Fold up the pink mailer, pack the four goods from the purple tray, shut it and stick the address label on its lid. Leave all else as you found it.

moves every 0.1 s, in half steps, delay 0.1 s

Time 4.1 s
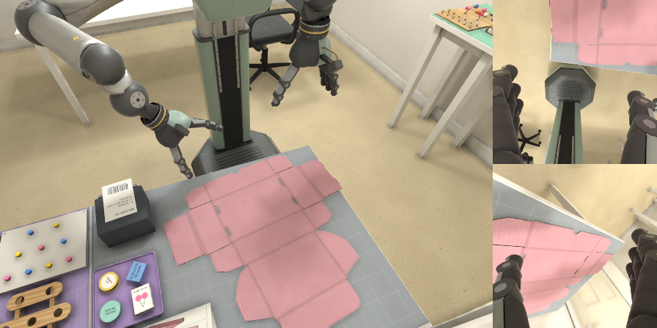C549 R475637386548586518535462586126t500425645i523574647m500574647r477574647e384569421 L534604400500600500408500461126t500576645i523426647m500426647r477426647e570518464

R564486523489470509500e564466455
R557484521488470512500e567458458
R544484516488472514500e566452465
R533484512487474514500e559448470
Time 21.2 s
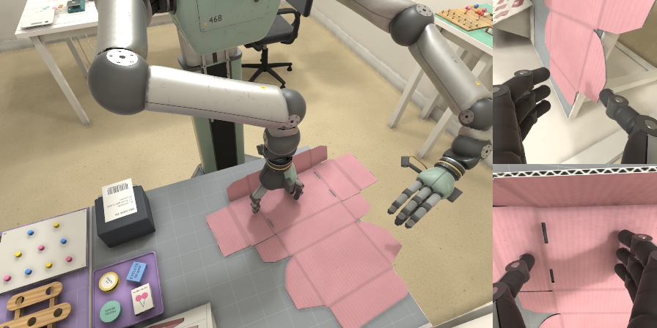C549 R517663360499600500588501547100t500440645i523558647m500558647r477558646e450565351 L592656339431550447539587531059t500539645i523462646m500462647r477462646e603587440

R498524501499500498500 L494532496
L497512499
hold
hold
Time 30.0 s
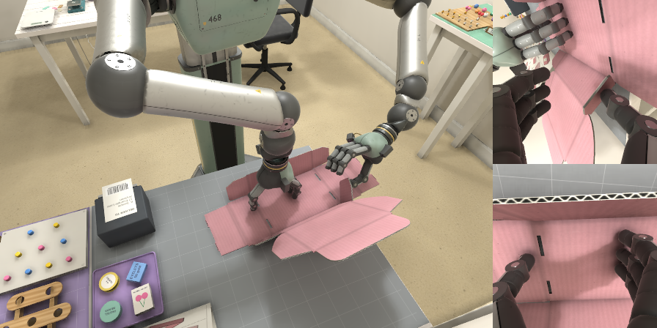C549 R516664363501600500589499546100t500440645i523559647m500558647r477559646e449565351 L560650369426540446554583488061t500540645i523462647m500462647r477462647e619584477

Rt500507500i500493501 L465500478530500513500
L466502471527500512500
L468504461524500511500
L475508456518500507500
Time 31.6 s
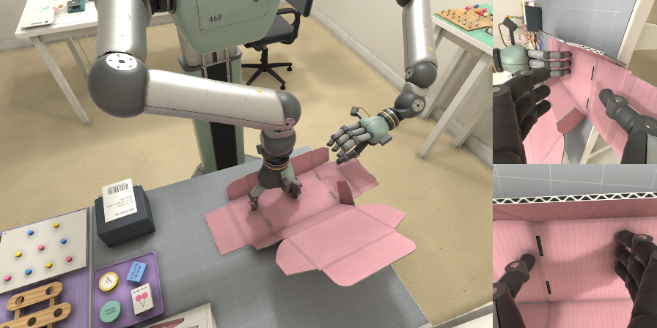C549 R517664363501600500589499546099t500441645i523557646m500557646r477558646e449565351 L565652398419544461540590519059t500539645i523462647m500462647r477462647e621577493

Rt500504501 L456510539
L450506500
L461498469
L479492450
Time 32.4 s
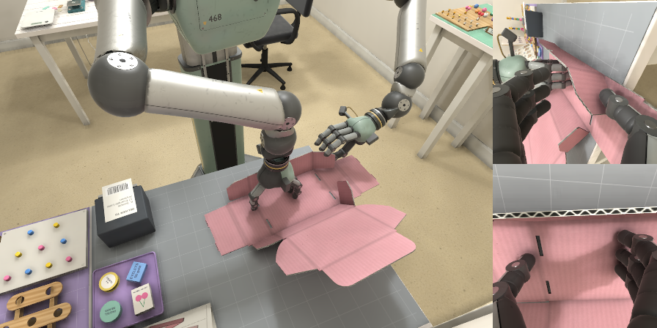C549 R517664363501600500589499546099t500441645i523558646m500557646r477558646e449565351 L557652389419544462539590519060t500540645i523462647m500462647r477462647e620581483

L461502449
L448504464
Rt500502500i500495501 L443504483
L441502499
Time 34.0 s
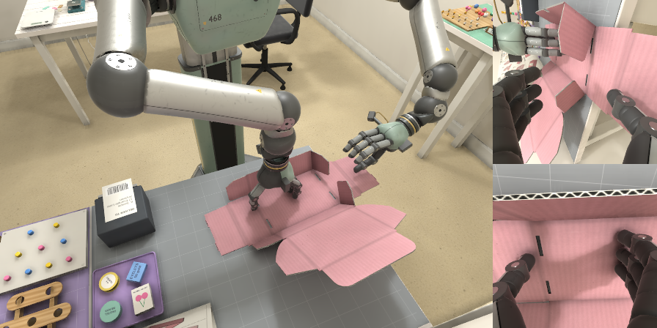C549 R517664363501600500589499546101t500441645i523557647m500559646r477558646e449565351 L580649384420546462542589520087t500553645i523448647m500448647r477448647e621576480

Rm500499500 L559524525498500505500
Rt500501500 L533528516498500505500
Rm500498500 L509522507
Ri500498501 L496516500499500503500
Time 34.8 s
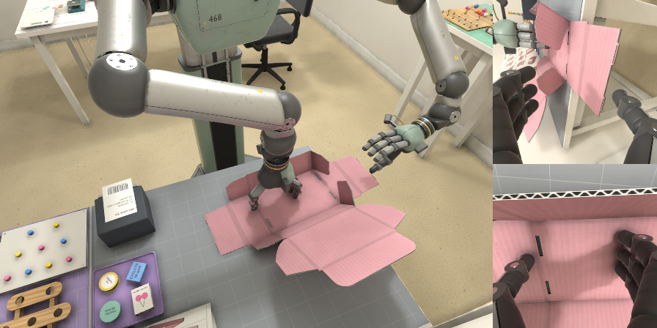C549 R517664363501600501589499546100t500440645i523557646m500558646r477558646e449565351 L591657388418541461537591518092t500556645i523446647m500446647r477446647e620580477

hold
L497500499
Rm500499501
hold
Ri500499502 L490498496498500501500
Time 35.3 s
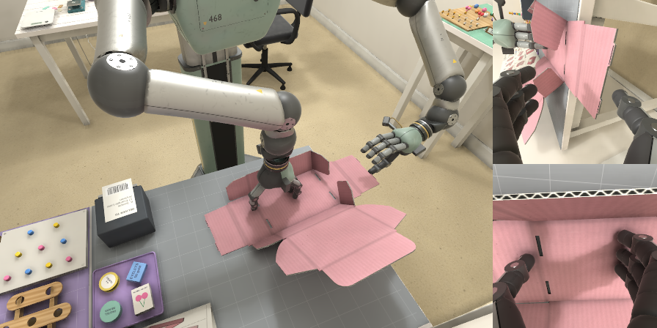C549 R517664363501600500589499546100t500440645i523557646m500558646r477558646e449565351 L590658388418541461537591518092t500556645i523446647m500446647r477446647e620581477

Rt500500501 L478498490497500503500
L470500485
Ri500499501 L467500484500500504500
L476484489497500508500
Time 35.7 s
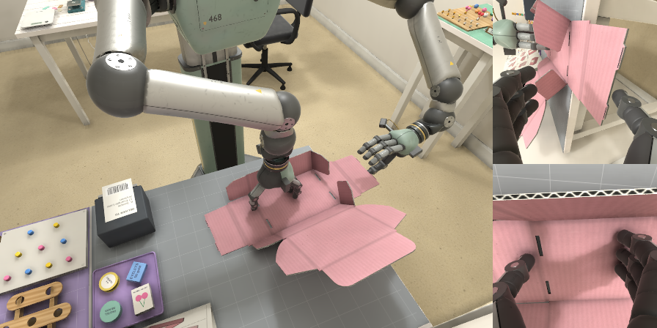C549 R517664363501600501589499546100t500441645i523557647m500558647r477558646e449565351 L585658385417538460535592517092t500556645i523446647m500446647r477446647e619583476

L488458497496500510500
Ri500500501 L488450492494500511500
L472468481494500511500
Ri500501501 L458484472493500514500
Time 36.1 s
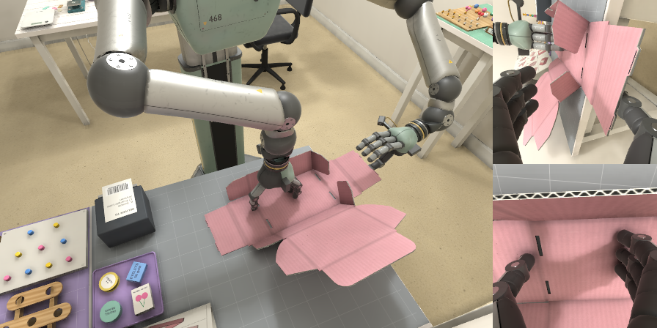C549 R517664363501600500589499546100t500440645i523557647m500558647r477558646e449565351 L581651383414530459527595513093t500557645i523446647m500446647r477446647e619584478

Ri500501500 L454488468493500514500t500499500
L457482471495500513500
Rt500500499m500499500 L460474473495500513500
Ri500501500 L462468477492500512500t500498500e495512493
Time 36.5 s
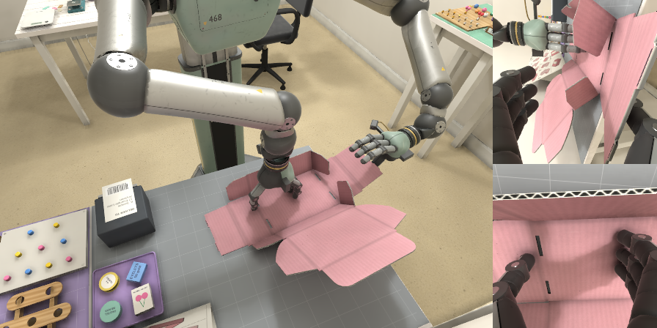C549 R517664363501600500589499546100t500441645i523557647m500558647r477558646e449565351 L573647376411520458517598509094t500557645i523446647m500446647r477446647e617589476

L461468480492500512500
Rm500499500 L457474481496500510500t500497501
Ri500502501 L452482479497500508500
L476494491500500500500
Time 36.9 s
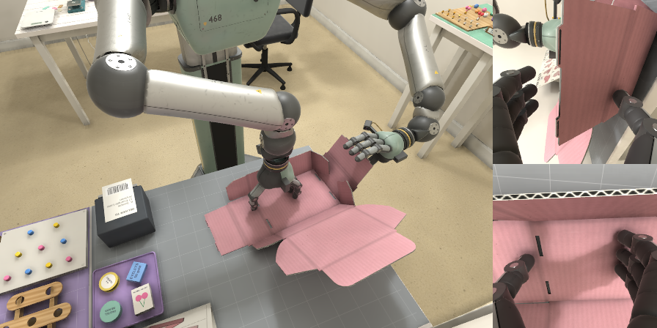C549 R517664363501600501589498546100t500440644i523557646m500558646r477558646e449565351 L565641373410512458511599505092t500556645i523446647m500446647r477446647e616591475

Rt500500501 L521508513505500487500t500499500
L557508532511500476500t500497500i500503500m500503500r500503500
L571500544513500470500t500496500i500504500m500504500r500504500
L565488544515500470500t500501500i500508500m500507500r500507500
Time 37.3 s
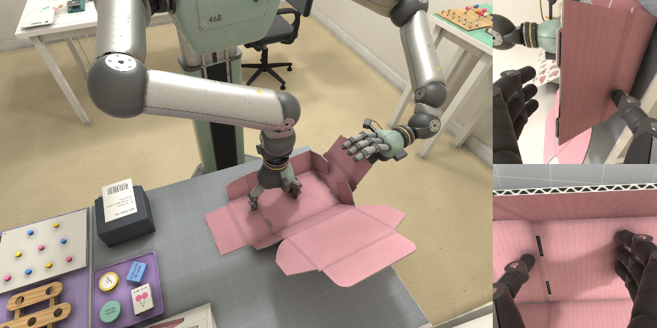C549 R517664363501600501589499546100t500441645i523558647m500558646r477558646e449565351 L573642377413528459525596512088t500553645i523448647m500448647r477448647e619583478

L551478539516500467500i500509500m500509500r500509500
Ri500502500 L528466525516500467500i500511500m500511500r500511500
Rt500499500 L505454513516500467500t500498500i500501500m500501500r500501500
L489450505516502467500t500484500i500505500m500505500r500505500
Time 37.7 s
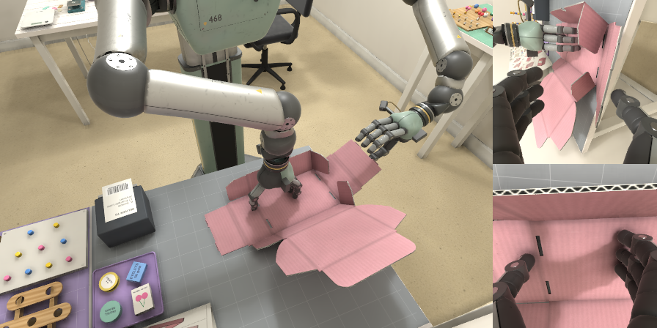C549 R517664363501600501589499546100t500441645i523558646m500558646r477558646e449565351 L581636384423552463547585523080t500555645i523458647m500457647r477457647e623571483

L481454502517502464500t500496500i500502500m500502500r500502500
R493502503 L474464496518500466500t500495500i500506500m500506500r500506500
R494474502e506468499 L465476489516500467500t500497500i500508500m500508500r500508500e500466454
R491454495498500496500t500503500i500495500m500495500r500495500e484448494 L454486483516502467500t500493500i500510500m500510500r500510500e494466435
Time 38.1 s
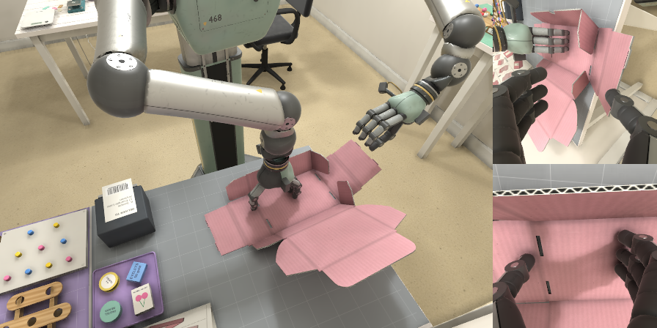C549 R516663363500600500589500546100t500440645i523560647m500558646r477558646e449563351 L576629383439574471566568532068t500548646i523462647m500461647r477461647e623563479

R480450484497498484500t500507500i500491500m500492500r500492500e447456488 L444496480516502465500t500490500i500512500m500512500r500512500e490468421
R465468474496498476500t500511500i500488500m500490500r500489500 L437504479516500465500t500489500i500512500m500512500r500512500
R456478464496496469500t500510500i500488500m500489500r500488500 L433506474516500465500t500489500i500512500m500512500r500512500
R456484462496496465500t500508500i500488500m500488500r500488500 L436512473516500467500t500488500i500505500m500506500r500506500
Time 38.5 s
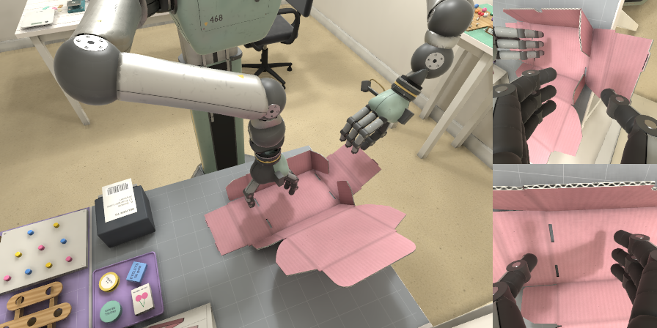C549 R512655359513599498588489547085t500447645i523550646m500550646r477550646e431557349 L566630379457588479579548538048t500538646i523473647m500473647r477473647e619557461

R456488462498496464500t500506500i500490500m500495500r500494500 L437518475516500467500t500488500i500504500m500505500r500505500
R456488462498498464500t500506500i500495500m500495500r500494500 L437534475516500467500t500490499m500502499r500502499e433476379
R455490465496498465500t500507500i500496500m500496500 L436554473515500470500t500490497i500507498m500507498r500507498e424476382
R459492465495496463500t500497500i500499500m500499500r500499500 L441572475512500473500t500497500i500501500m500501500r500501500e412482390
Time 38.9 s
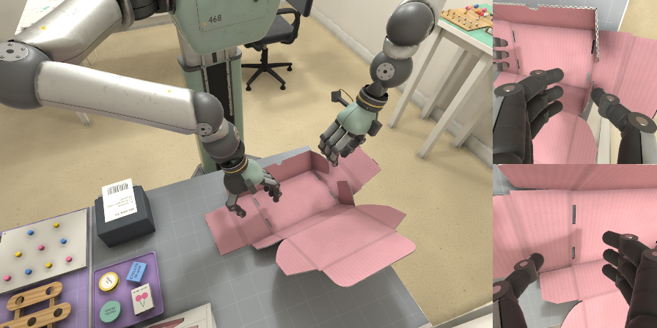C549 R503652350539592496581468550070t500454645i523540646m500542646r477541646e402561354 L553636373480597491588522542030t500527645i523479647m500479647r477479647e606552436

R463496464495494463500t500510500i500492500m500492500r500493500 L447584477511500474500t500497500e407500398
R472496466494492466500t500501500i500499500m500499500r500499500 L462586482508500479500t500492498i500503499m500502499r500502499e419524422
R484498468493490468500t500504500m500499500 L479594492506500484500t500498500i500499500m500499500r500499500e437546444
R494500470493486468500t500505499i500499500m500498500r500498500 L494590501505500491500e457552466
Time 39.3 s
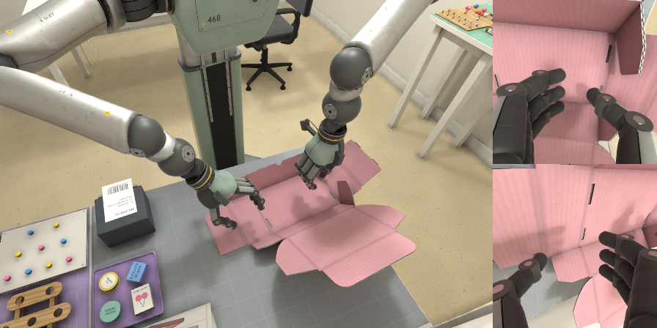C549 R496651341564577495565449556062t500458645i523537647m500537646r477537646e383565364 L543657368499600500590501543020t500520644i523482646m500482646r477482646e588556419

R503502471493484468500t500502499i500501500m500501500r500501500 L499564503
R503506471491486469500t500502500i500501500 L500538504
R504506468490486467500m500501500 L500520504497502499500
R503508466493484468500 L502520504t500501501m500498501r500498501
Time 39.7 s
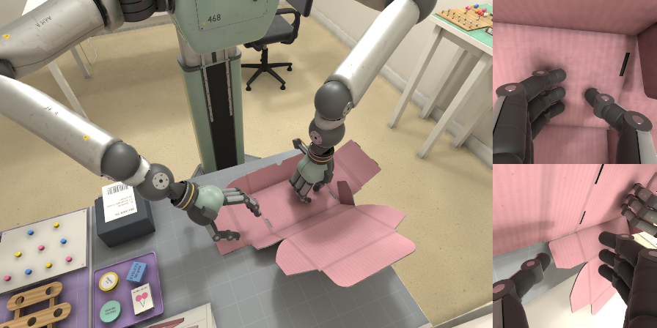C549 R497651335580560499545440566060t500460645i523537646m500538646r477538646e380570366 L543664368501600500590500543022t500521644i523481646m500481646r477481646e586560417

R507506465493484468500 L502520504501500502500i500498501
R510504467491484469500 Lt500501501
R509506470491486469500 Lt500498500i500500501m500500501r500500501
R514510481493488475500 Lt500494499i500502500m500502500r500502500
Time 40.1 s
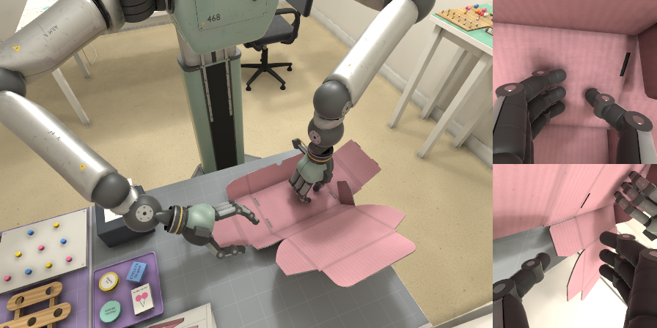C549 R498652327592539507522436574060t500461645i523538646m500538646r477538646e384576365 L543664368501600500590499543022t500522644i523481646m500481646r477481646e586560417

R525516498497490482500 Lt500493498r500503500
R541518515497494488500 Lm500502500
R549524529 Lr500502500
R540520528 Lt500496499
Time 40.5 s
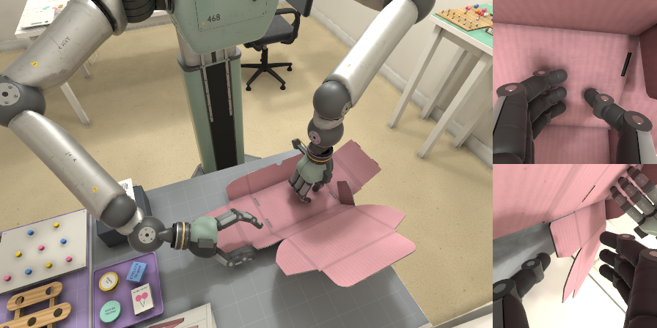C549 R504655328595531511512436576060t500461645i523538646m500538646r477538646e391584363 L542664368500600500590500543017t500518643i523483645m500484645r477484645e586560417

R522508515 Lt500499501m500499501r500499501
Lt500501501i500498501m500498501r500498501
Lt500502501
Lm500497501r500497501
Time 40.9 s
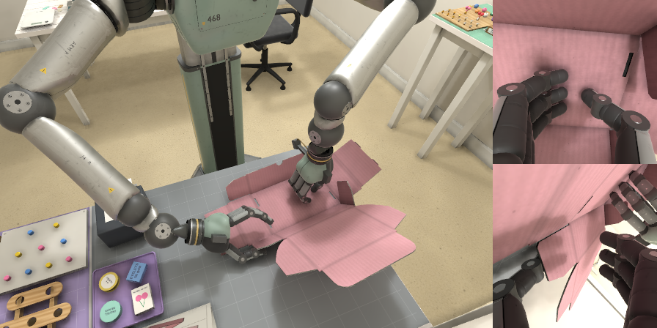C549 R508657331595531511512437576060t500461645i523538646m500538646r477538646e392585363 L542665368500600499590501543016t500517642i523483645m500483645r477483645e586560417

Lt500503502
Lt500504502i500497502
R504500500
Lr500497502
Lm500497502
Lt500505502
hold
R502496504
R496484521508502503500
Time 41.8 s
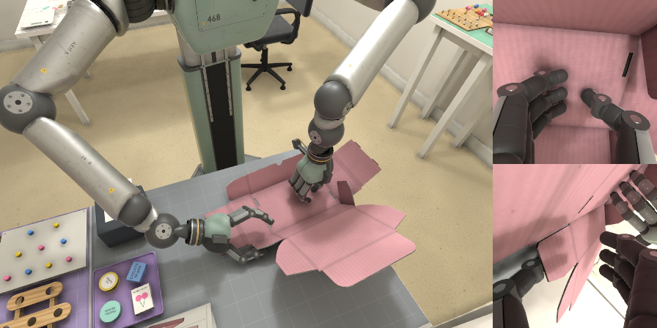C549 R508658331595531511512437576060t500461645i523538646m500538646r477538646e392585363 L542664368499600499590501543015t500517643i523483645m500483645r477483645e586560417

R491472541517502508500e474472505
R495470545522500510500e482466499
R506476539525500513500e492476497
R515484535530500513500
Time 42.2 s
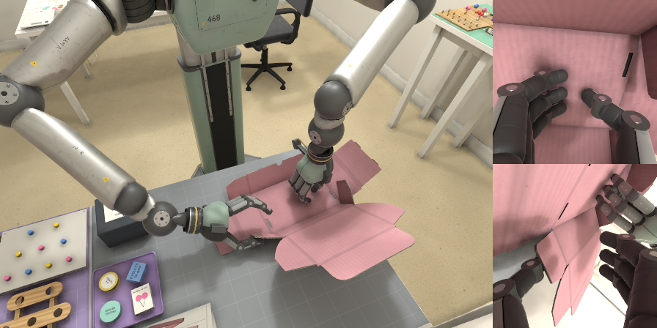C549 R507652340592536514518427566060t500460645i523538646m500538646r477538646e388579364 L542664368499600499590501543015t500517643i523483645m500483645r477483645e586560417

R518486532530500513500
R524490525530498515500
R530494520530498515500
R537498515530500515500
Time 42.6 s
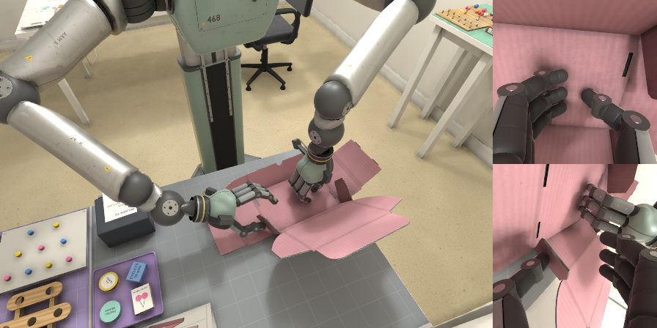C549 R511650345589540522525417550061t500460645i523538646m500538646r477538646e391578361 L542664368499600499590501543015t500517643i523483645m500483645r477483645e586560418

R541500511530500513500
R547502504526500511500
R550508496522500510500t500502499
R551512491514500507500
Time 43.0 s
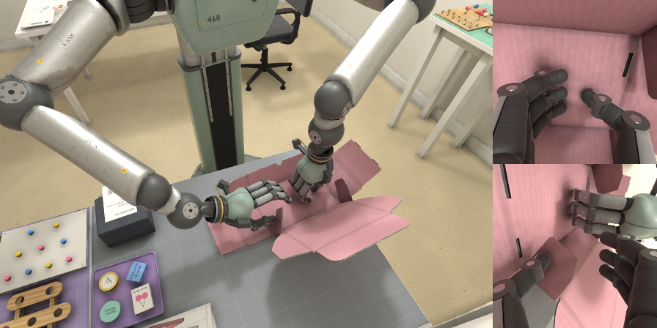C549 R521651346584543532534411530060t500460645i523538646m500538646r477538646e401580357 L542664368499600499590501543015t500517643i523483645m500483645r477483645e586560418

R542508491509500505500
R500500520508500503500e500498500
R453492548508500503500t500499500e455482511
R422490546508500503500e431480521
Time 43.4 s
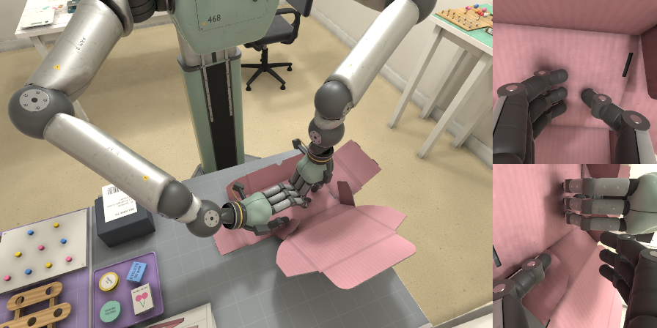C549 R523652348583544535537410525058t500462644i523538646m500538646r477538646e401579357 L542664368499600499590501543015t500517643i523483645m500483645r477483645e586560417

R413492526508500503500
R408496504506500504500
R404500495506500504500
R407504507505500502500
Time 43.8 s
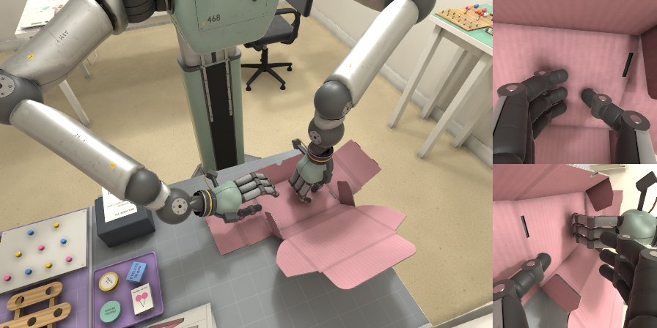C549 R503650352582544536539410521059t500461644i523538646m500538646r477538646e386575363 L542664368499600499590501543015t500517643i523483645m500483645r477483645e586560418

R414508528
R425510549503498501500
R440514563
R478514561
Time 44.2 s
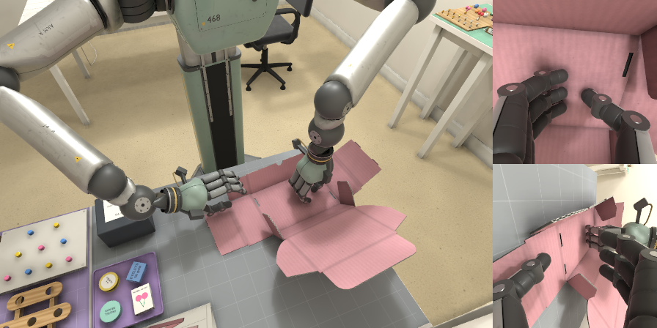C549 R485652360582544538540410518059t500461644i523538646m500538646r477538646e374572372 L542664368499600499590501543015t500517643i523483645m500483645r477483645e586560418

R512514554e497502503
R541504526e518506486
R554494499e531508476
R551486472e536504472
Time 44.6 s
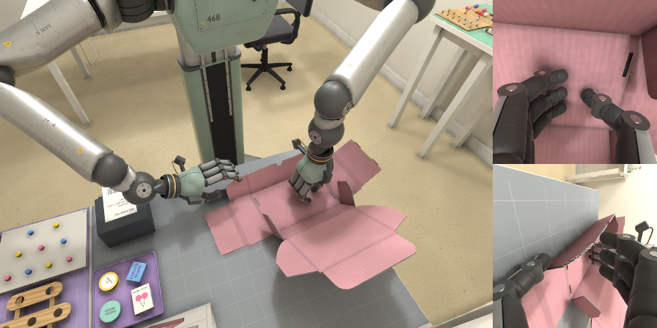C549 R490654368581544538540410518059t500461644i523538646m500538646r477538646e376574370 L542664368499600499590501543016t500517643i523483645m500483645r477483645e586560418

R546482454
R549486457t500499501
R559490466
R564496486
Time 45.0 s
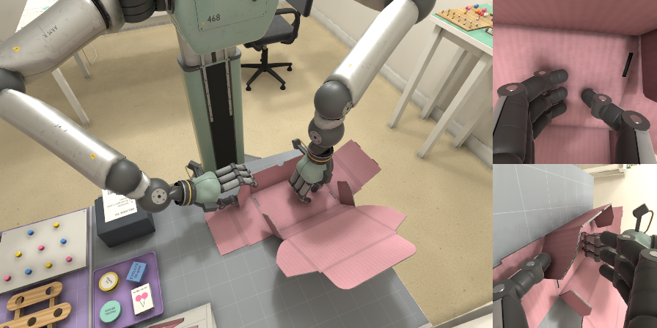C549 R501651359581544538540410518060t500460645i523538646m500538646r477538646e385575364 L542664368499600499590501543015t500517643i523483645m500483645r477483645e586560418

R563502506
R557506526
R545506539
R531506548
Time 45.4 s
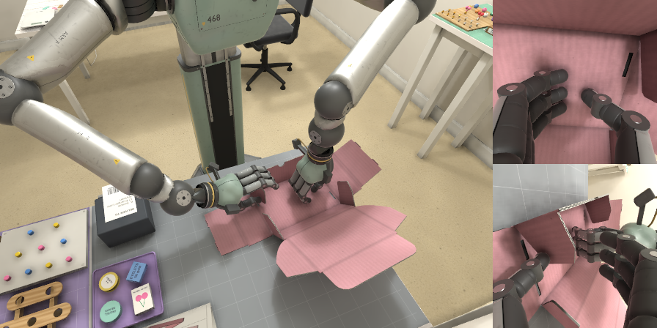C549 R512652363581544538540410518061t500459645i523538646m500538646r477538646e392578361 L542664368499600499590501543015t500517643i523483645m500483645r477483645e586560418

R524504542t500501500
R522498486
R519492433497500499500e533490481
R482490423490496498500t500501500
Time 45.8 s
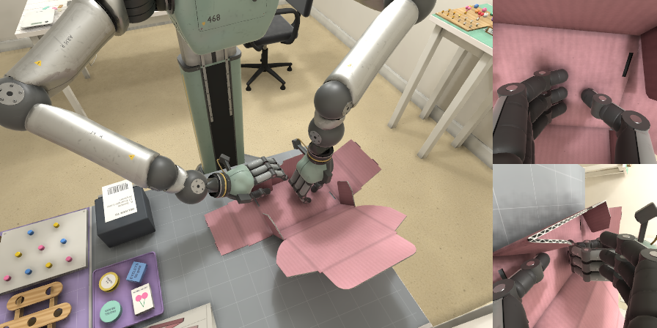C549 R517652361581544538539410519060t500460645i523538646m500538646r477538646e396579359 L542664368499600499590501543016t500517643i523483645m500483645r477483645e586560417

R438492437483492496500
R418494455479488496500
R426494464475486493500
R455500476474482489500
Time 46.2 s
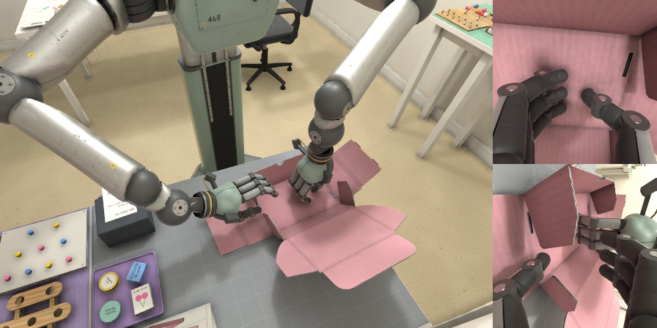C549 R502650350580546537534413536060t500460645i523538646m500538646r477538646e389573361 L542664368500600499590501543015t500517643i523483645m500484645r477484645e586560418

R484506487474478489500
R499508494473478488500
R502506495473478488500
R502506495473478488500
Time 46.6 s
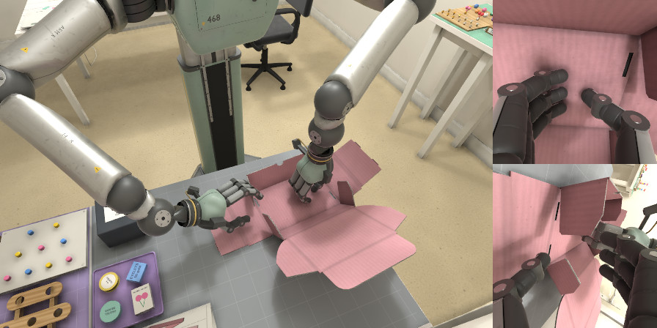C549 R500652348579547540521419554060t500460645i523538646m500538646r477538646e391572360 L542664368499600499590501543016t500517643i523483645m500484645r477483645e586560418

R502506495472476486500
R502508495472476486500
R503508497473476488500
R503506497473478488500e523486488
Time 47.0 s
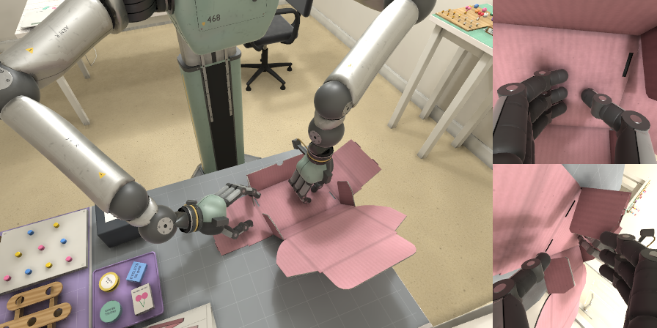C549 R500653346576547544501431572060t500460645i523538646m500538646r477538646e395571358 L542664368499600499590501543016t500517643i523483645m500484645r477484645e586560418

R503506497473478488500
R501506493472478486500
R502506495473478488500
R502508495472478486500
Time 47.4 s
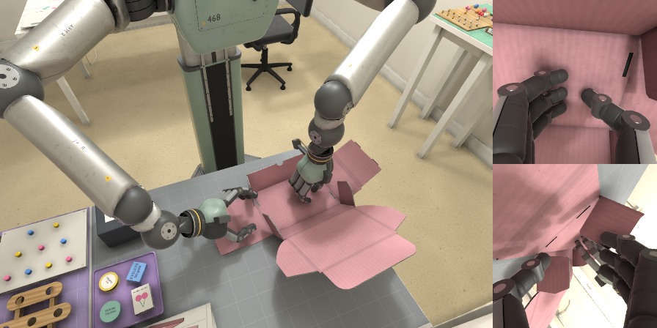C549 R500655345573550547480450584060t500460645i523538646m500538646r477538646e399569356 L542664368499600499590501543016t500517643i523483645m500484645r477484645e586560418

R503506497472478486500
R503506497473478488500
R502506495473478488500
R502506495473478488500
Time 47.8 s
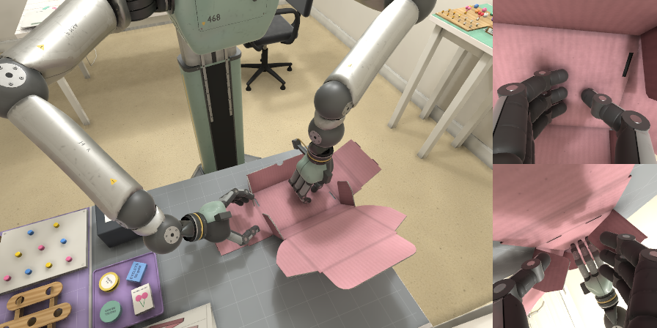C549 R500657344571552548464468588060t500460645i523538646m500538646r477538646e403567354 L542664368499600499590501543016t500517643i523483645m500484645r477483645e586560418

R502506495472476486500e516500496
R503506497473478488500
R501508497476480489500e508506499
R502504499484488494500e506506498
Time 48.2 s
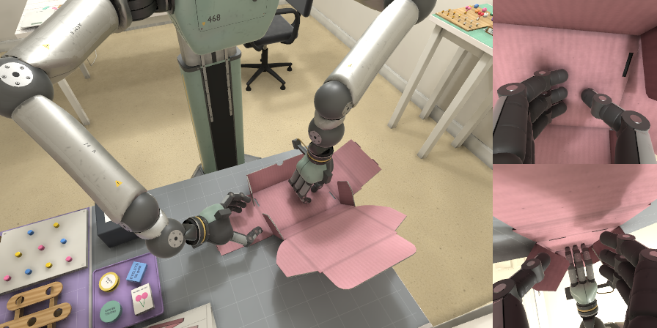C549 R500658343568555549447491584060t500460645i523538646m500538646r477538646e405567353 L542664368499600499590501543016t500517643i523483645m500484645r477484645e586560418

hold
R503498501
R503498501500500500500
Rt500499500i500501500m500501500
Rt500490501i500510501m500510501r500510502
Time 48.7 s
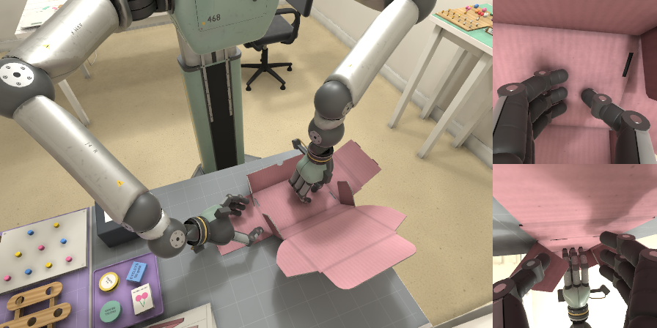C549 R500658343567556549444496583060t500460645i523538646m500538646r477538646e406567353 L542664368499600499590501543016t500517643i523483645m500484645r477483645e586560418

Rt500468498i500532499m500532499r500532499
Rt500449488i500550491m500550491r500550491
Rt500449482i500549485m500549485r500549485
Rt500462481i500535484m500535484r500534484
